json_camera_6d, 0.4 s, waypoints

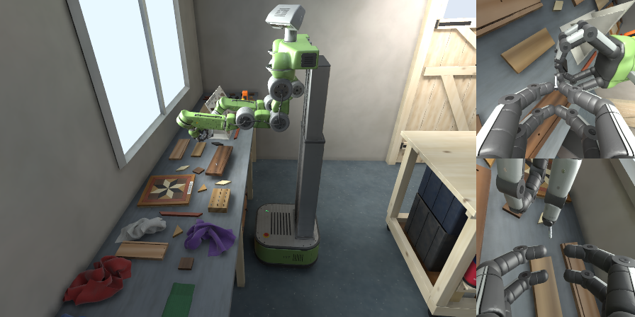R -235 -142 1749, -58 81 -10, -81 -58 -3, 20, tips 19 -18 131, 18 18 131, -18 18 130, -18 -18 131. L -211 -137 1679, 23 26 94, 59 -81 8, 4, tips 19 10 146, 18 -10 146, -18 -7 146, -18 5 146. Base. Camera 1729, -5 -86 -51
{"right": {"position": [-0.235, -0.142, 1.749], "rotation": [0.084, -0.059, -0.995, -0.812, -0.582, -0.034], "gripper": 0.020, "thumb": [0.019, -0.018, 0.131], "index": [0.018, 0.018, 0.131], "middle": [-0.018, 0.018, 0.130], "ring": [-0.018, -0.018, 0.131]}, "left": {"position": [-0.211, -0.137, 1.679], "rotation": [-0.775, -0.532, 0.342, 0.587, -0.805, 0.079], "gripper": 0.004, "thumb": [0.019, 0.010, 0.146], "index": [0.018, -0.010, 0.146], "middle": [-0.018, -0.007, 0.146], "ring": [-0.018, 0.005, 0.146]}, "base": [0.000, 0.000, 0.000]}

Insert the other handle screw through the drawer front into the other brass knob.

{"right": {"position": [-0.288, -0.207, 1.788], "rotation": [0.094, -0.056, -0.994, -0.806, -0.590, -0.043], "gripper": 0.020, "thumb": [0.019, -0.018, 0.131], "index": [0.018, 0.018, 0.131], "middle": [-0.018, 0.018, 0.130], "ring": [-0.018, -0.018, 0.130]}, "left": {"position": [-0.198, -0.132, 1.660], "rotation": [-0.686, -0.573, 0.448, 0.676, -0.729, 0.104], "gripper": 0.000, "thumb": [0.019, 0.007, 0.144], "index": [0.018, -0.004, 0.143], "middle": [-0.018, -0.001, 0.144], "ring": [-0.018, 0.000, 0.144]}, "base": [0.000, 0.000, 0.000]}
